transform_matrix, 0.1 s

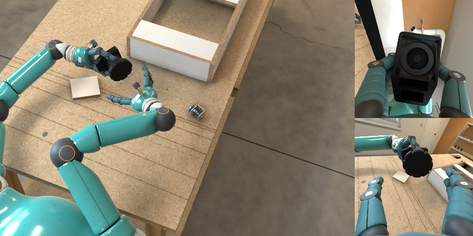R 550 -16 296, 58 76 -30, 81 -50 32, 126, tips 0 -75 146, 12 74 147, -12 74 147. L 619 68 280, -1 -99 13, -7 14 99, 38, tips 0 33 145, 12 -22 146, -12 -23 147. Camera -392 -455 1569, 56 15 -81, 35 -93 7
right matrix: -0.091 0.808 0.582 0.550 0.428 -0.496 0.756 -0.016 0.899 0.318 -0.301 0.296; gripper: 0.126; thumb: 0.000 -0.075 0.146; index: 0.012 0.074 0.147; middle: -0.012 0.074 0.147
left matrix: 0.998 -0.066 -0.014 0.619 -0.005 0.135 -0.991 0.068 0.067 0.989 0.135 0.280; gripper: 0.038; thumb: 0.000 0.033 0.145; index: 0.012 -0.022 0.146; middle: -0.012 -0.023 0.147

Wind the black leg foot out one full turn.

right matrix: -0.106 0.793 0.601 0.562 0.313 -0.547 0.776 -0.001 0.944 0.270 -0.191 0.296
left matrix: 0.998 -0.059 -0.013 0.620 -0.005 0.136 -0.991 0.070 0.060 0.989 0.136 0.281; gripper: 0.024; thumb: 0.000 0.004 0.135; index: 0.012 0.003 0.137; middle: -0.012 0.002 0.137
